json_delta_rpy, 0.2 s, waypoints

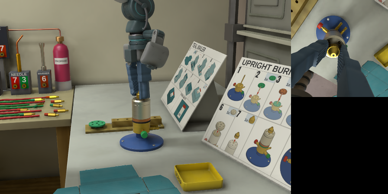R 635 -149 157, 1 -8 -100, 5 -100 8, 24. Base. Camera 97 -1012 427, 52 82 -26, 84 -54 -1

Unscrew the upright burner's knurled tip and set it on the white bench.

{"arm": {"position": {"x": -0.3, "y": -1.1, "z": 0.2}, "rotation": {"roll": 0.0, "pitch": 0.1, "yaw": 2.0}, "grip": 0.00}, "base": {"forward": 0.1, "left": 0.0, "turn_left": 0.0}}
